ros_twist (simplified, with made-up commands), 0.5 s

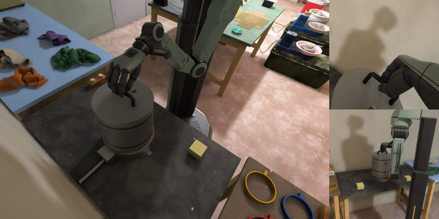R 329 -479 353, 35 -35 -87, 61 -62 49, 3, tips 19 43 148, 26 66 150, 6 65 150, -17 64 145. Base. Camera 794 -463 816, -60 20 -78, 23 97 8

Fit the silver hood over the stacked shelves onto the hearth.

twist: {linear: {x: 0.001, y: -0.002, z: -0.019}, angular: {x: 0.00, y: 0.00, z: 0.02}}
gripper: {position: 0.000}
thumb: {thumb_x: 0.000, thumb_y: 0.000, thumb_z: 0.000}
index: {index_x: 0.000, index_y: 0.000, index_z: 0.000}
middle: {middle_x: 0.000, middle_y: 0.000, middle_z: 0.000}
ring: {ring_x: 0.000, ring_y: 0.000, ring_z: 0.000}
cmd_vel: {linear: {x: 0.000, y: 0.000}, angular: {z: 0.000}}
